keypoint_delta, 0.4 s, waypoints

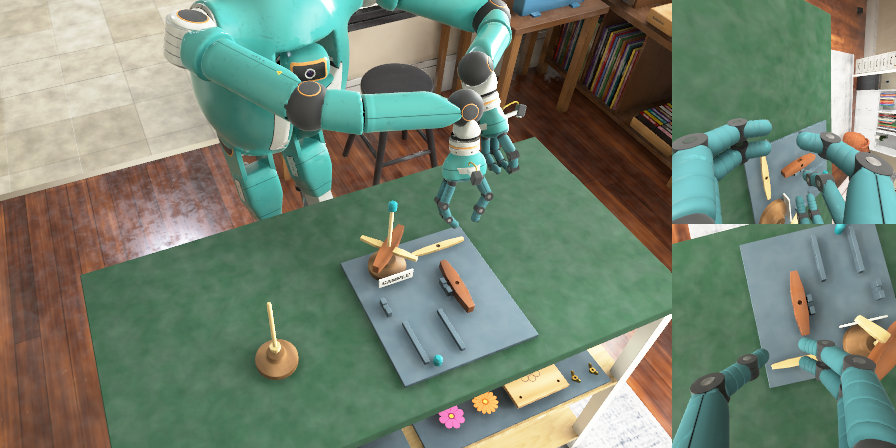R 266 936 867, 8 93 -37, -98 1 -21, 32, tips 0 -25 146, 12 24 147, -12 24 147. L 372 910 975, 35 78 -52, 17 -60 -78, 24, tips 0 21 130, 12 -20 131, -12 -20 131. Base. Camera 1864, 0 74 67, 100 0 0

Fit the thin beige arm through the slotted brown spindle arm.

R467562455501504507492503505t500500500i500500500m500500500 L500508500500499498498504506t500500501i500500500m500500500 B500500500
